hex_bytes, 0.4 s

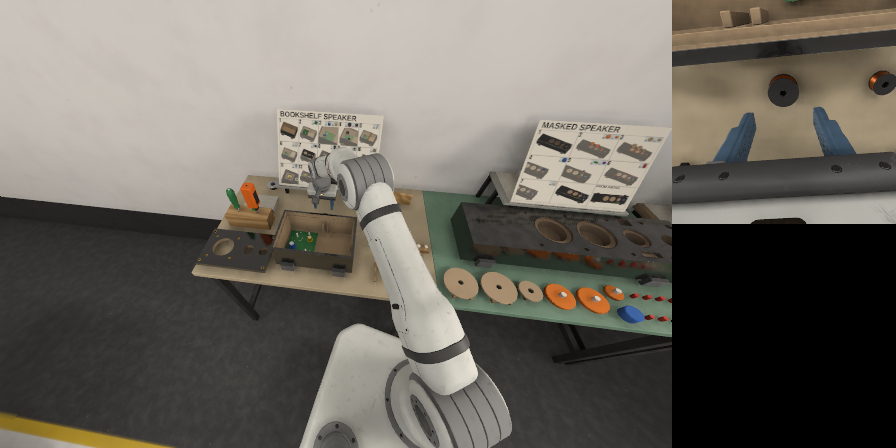R -53 713 667, 1 99 11, -99 0 13, 60. Base. Head 21 51. Camera 806, 0 78 62, 100 0 0

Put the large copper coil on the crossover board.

818800903800800800736800800800800800
